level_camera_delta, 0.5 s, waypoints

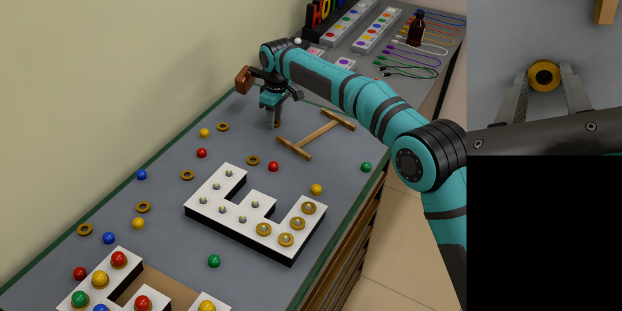R 110 902 1189, 0 100 0, -55 0 -84, 35. Camera 927, -1 66 75, 100 2 0

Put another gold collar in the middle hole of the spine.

R459452333501463500487
